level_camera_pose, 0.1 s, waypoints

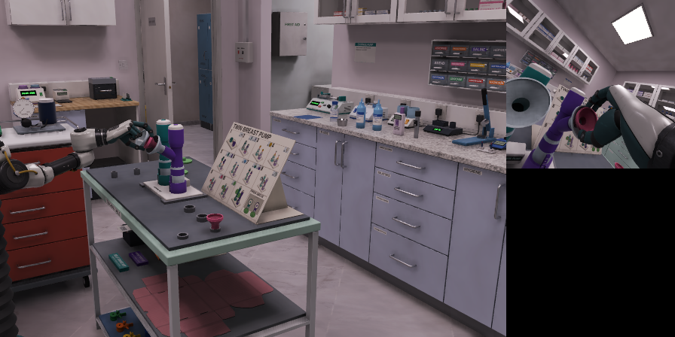R -388 375 1807, 82 53 22, 54 -84 3, 45, tips 16 14 124, 24 74 126, 6 75 125, -10 43 56, -22 42 51. Base. Camera 613, 0 26 97, 100 0 0
R403594702582553522554416503045t500500500i500500500m500500500r500500500l500500500 B500500500

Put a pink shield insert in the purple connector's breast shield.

R403594702582554521554416503031t501513498i500495500m501494499 B499500500
